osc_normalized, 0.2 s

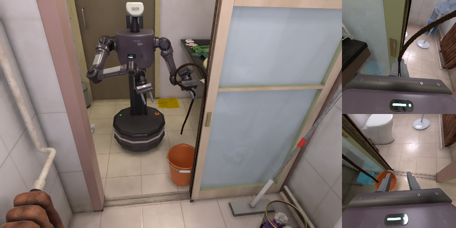R 516 76 768, 66 27 -70, 24 -96 -14, 44. L 611 367 850, 86 21 -47, 24 -97 0, 4. Camera 1818 22 1556, -82 13 -56, 13 99 4

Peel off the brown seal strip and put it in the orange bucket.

[-0.002, -0.003, 0.000, 0.000, 0.000, 0.000, 0.20, -0.002, -0.004, 0.003, 0.000, 0.000, 0.000, 1.00]
